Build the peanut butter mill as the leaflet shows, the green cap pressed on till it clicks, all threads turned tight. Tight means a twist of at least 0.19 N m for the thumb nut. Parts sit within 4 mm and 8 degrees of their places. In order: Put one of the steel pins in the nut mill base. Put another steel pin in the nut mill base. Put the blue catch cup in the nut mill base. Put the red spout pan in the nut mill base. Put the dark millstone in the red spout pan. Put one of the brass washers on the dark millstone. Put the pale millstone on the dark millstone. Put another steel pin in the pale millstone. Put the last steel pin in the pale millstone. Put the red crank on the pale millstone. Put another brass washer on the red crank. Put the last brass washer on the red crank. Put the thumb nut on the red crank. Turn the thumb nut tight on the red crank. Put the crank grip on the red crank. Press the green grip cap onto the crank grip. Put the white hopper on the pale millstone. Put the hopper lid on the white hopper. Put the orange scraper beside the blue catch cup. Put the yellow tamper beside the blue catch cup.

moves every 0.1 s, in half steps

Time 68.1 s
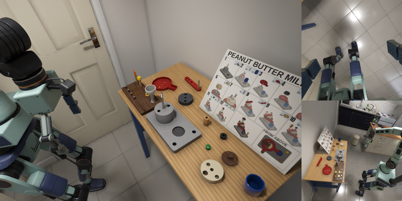C541 R424594329500600500510500400138e353480357

hold
B503499503
B510495511
B520490522
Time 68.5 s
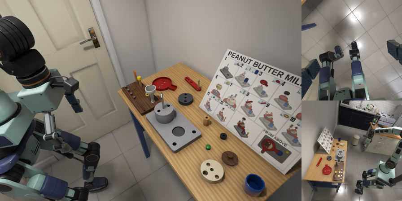C541 R427594330501600500512500401138e355480357

B531485533
B541482542
B548479550
B555477558
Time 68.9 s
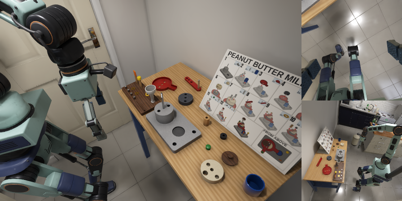C541 R450594338501600500525500403138e373480356

B559475562
B560475564
B561474565
B560475564
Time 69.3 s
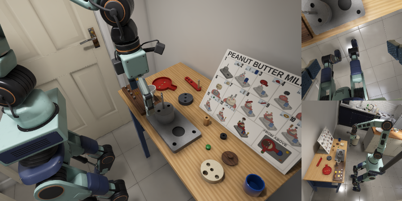C541 R480594356500600500543500410138e401480358

B557476560
B551478555
B545480548
B536484538
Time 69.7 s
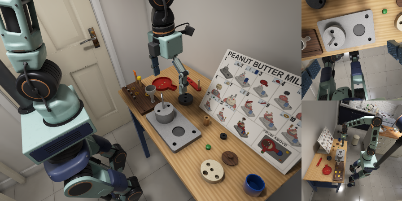C541 R502595375500600500557500418138e424480365

B527488529
B517493518
B507497507
hold
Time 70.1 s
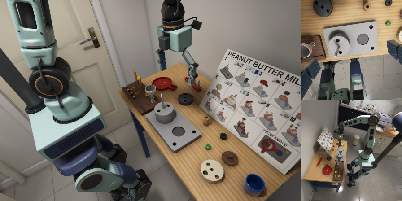C541 R508595381500600500561500421138e433480368

hold
hold
hold
hold
hold
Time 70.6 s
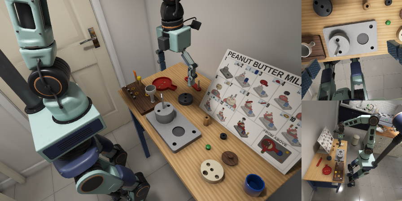C541 R507594381500600500561500420138e432480368

R492496507500498500460
R480494517500494500460
R460506534500488500460
R443524550500482500460
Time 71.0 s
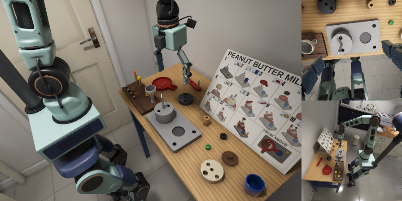C541 R503594385501600500564500423117e429479368

R431540561500476500460
R426546566500472500460
R427548564500468500460
R427548564502466501460
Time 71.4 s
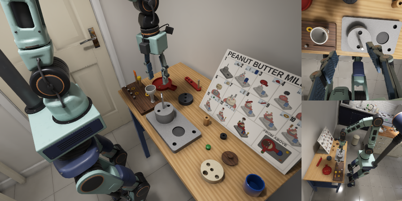C541 R488604398501600500579499438059e425479370

R427546564502466501467
R427548564499466502500
R427548564499464502500
R427550564502464501500
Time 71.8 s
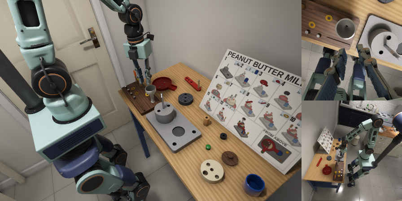C541 R472615412501600499592499461026e426479375

R430554563502466501500
R432560560502468501500
R439568554502470501500
R445574546502472501500
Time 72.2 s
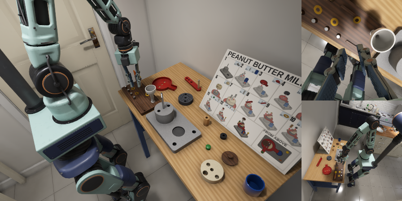C541 R457628425501600500599499484026e432483386

R460572536502478501500
R477564524502484501500
R490548511502490501500
R496530503502494501500
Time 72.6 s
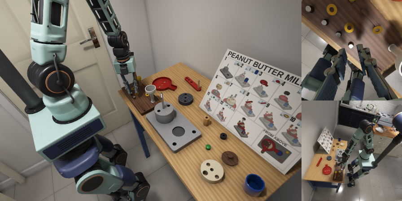C541 R451642431500600500600500498026e438491400

R498512499
hold
R500500500
hold
R500502500
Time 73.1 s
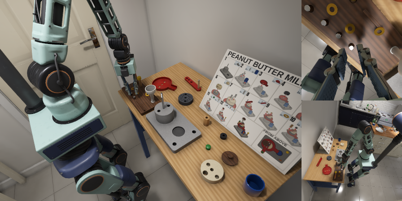C541 R451643431500600501600500499026e439491401

R500510500
R499522497
R500532500
R500534500498500499500
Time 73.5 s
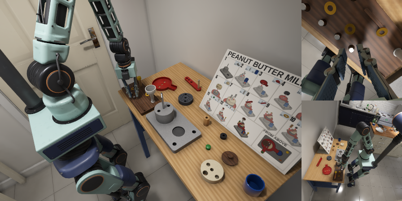C541 R450649431500600500600500499026e441494405

R500526500
R500518500
hold
hold
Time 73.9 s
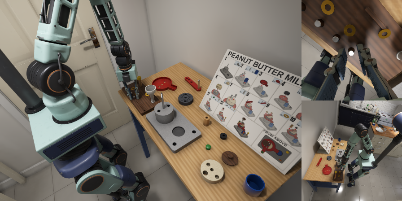C541 R450652431500600500600500499026e441497409

hold
R500500500500500500483
hold
hold
hold
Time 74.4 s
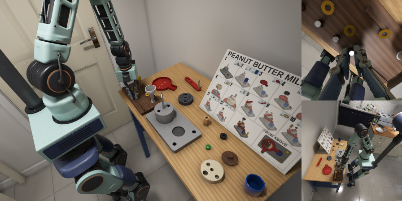C541 R450652431500600500600500499012e441497409

hold
hold
R500500500500500500496
hold
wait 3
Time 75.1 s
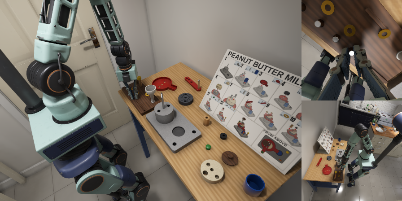C541 R450652431500600500600500499011e441497409

R500484500
R501466498
R505438491500508500500
R510418480500518500500
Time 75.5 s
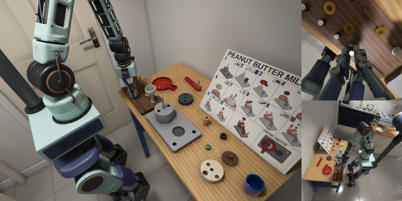C541 R451645430501600500600499496011e439492402

R521414459500524500500
R531422439500528500500
R540438421499534502500
R545458415499534502500
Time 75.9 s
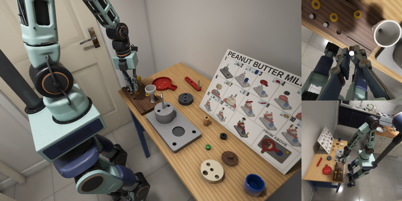C541 R457628418501600501597499476011e431482382

R547474421497532501500
R545484429497528501500
R541488436498524499500
R541490433498522499500
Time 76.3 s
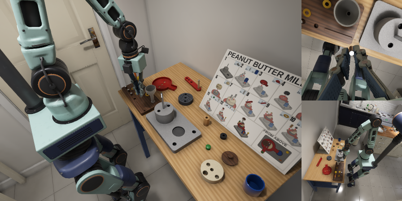C541 R467623402500600500590500456011e428480374

R540494426498524499500
R542496422498524499500
R538504434498522499500
R535514453498518499500
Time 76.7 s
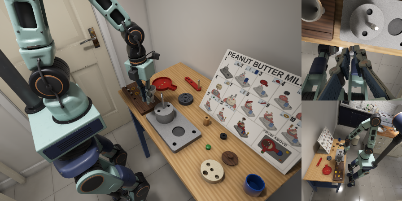C541 R476623386500600500580500441011e430480370

R541526481498514499500
R549532500498512499500
R538530508
R522522509501504498500
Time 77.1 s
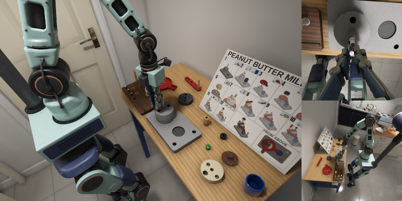C541 R485629385499600499575500434011e441484373

R508510506501502498500
hold
hold
hold
hold
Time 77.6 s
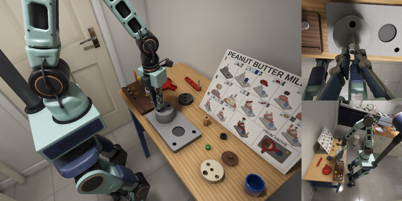C541 R486630385500600499575500433011e443485373

hold
R500504500
R499508497
R501510498
R500510500
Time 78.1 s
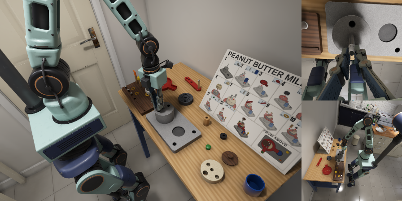C541 R486632385500600499575500433011e444485373

R499508502
R500510500
R500510500
R500510500
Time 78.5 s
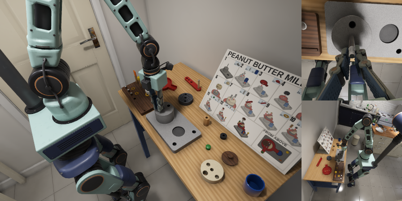C541 R486634385500600500575500433011e446486374

R500508500
R500508500
R500510500
R500510500
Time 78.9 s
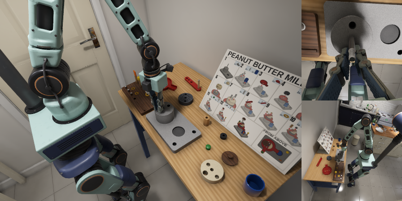C541 R486636385500600500575500433011e448487375

R500506500
hold
R500500500
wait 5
R500500500500500500510
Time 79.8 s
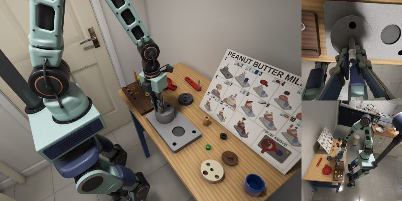C541 R486636385500600499575500433011e449487375

R500500500500500500509
hold
hold
R500492500
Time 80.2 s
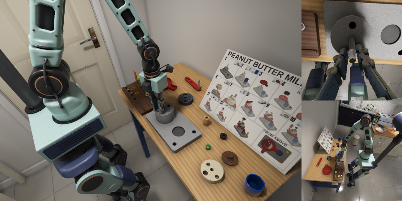C541 R486636385500600499575500433020e449487375

R500478500
R490464502500498500500
R474452507500496500500
R452454523500492500500
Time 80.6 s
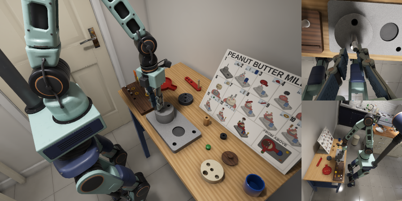C541 R483629386500600500576500435020e440483373

R434470545500488500500
R430492563500486500500
R441506573499486502500
R445516578501486503506
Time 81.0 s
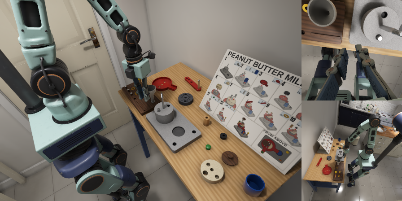C541 R469626398501600499581499442020e431481375

R441520580502484501500
R431522579502482501500
R424520578502480501500
R422522575502480501500
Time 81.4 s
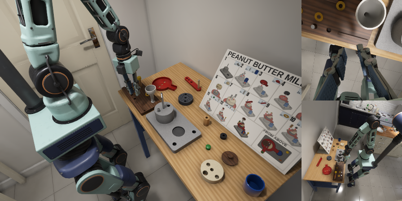C541 R455630415501600499588499453026e430482384

R421524572502480501500
R433524576502480501500
R450524589502482501500
R466524599501484503500
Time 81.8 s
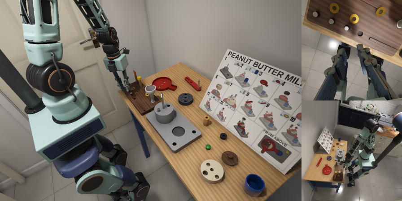C541 R440635432501600500594499466026e428486397

R474524605501484503500
R480522597502486501500
R483522583502490501500
R488522559502494501500
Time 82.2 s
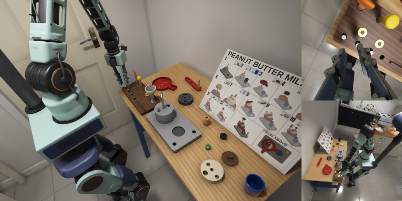C541 R435640453500600499597500476026e428494411

R493518537503496499500
R498512517
hold
hold
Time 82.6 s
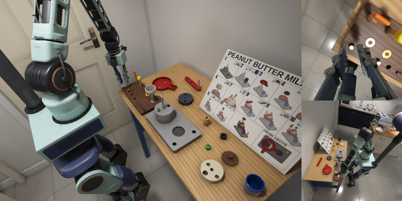C541 R434643458501600500597499478026e428497415

hold
hold
R500512500
R498524499
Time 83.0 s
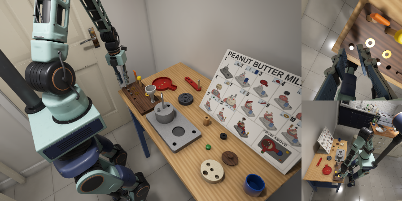C541 R434644458501600500597500478026e428497416

R498532499
R500534500
R500528500
R500518500
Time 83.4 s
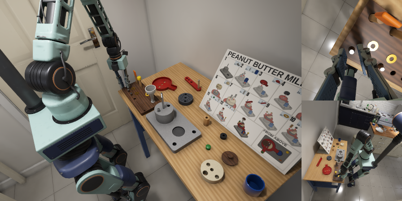C541 R434651458500600500597500478026e429501420

R500508500
hold
hold
R500500500499498502482
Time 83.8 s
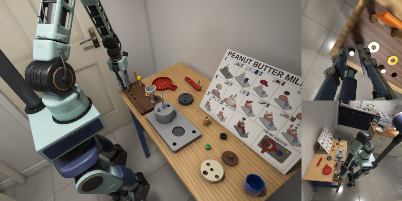C541 R434652458500600500598500478026e429502421

hold
R501500498500500500500
hold
hold
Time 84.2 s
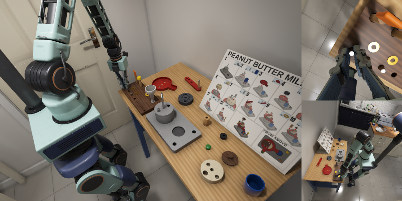C541 R434652458500600500598500478011e430502421

hold
R500500500500500500496
hold
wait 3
R500484500
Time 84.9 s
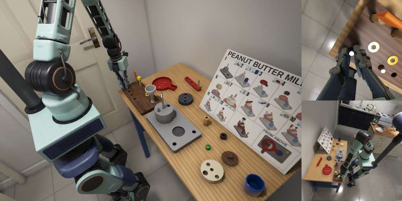C541 R434652458500600500598500478011e430502421

R501466498
R509438491500504500500
R518418482500508500500
R532410467500508500500
